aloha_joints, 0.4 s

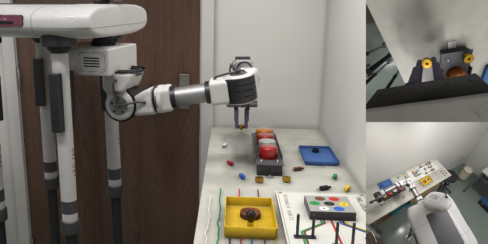R joints -2 98 -85 104 -81 93 -1, 525 399 927, 1 -1 -100, 95 30 1, 24. Torso joints 593. Base. Camera 906 -1405 1389, -31 92 -24, 95 32 0
[-0.033, 1.719, -1.490, 1.822, -1.412, 1.623, -0.010, 0.21, 0.593, 0.000, 0.000, 0.000]

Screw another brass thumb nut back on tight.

[-0.034, 1.700, -1.440, 1.769, -1.425, 1.683, -0.872, 0.00, 0.593, 0.000, 0.000, 0.000]
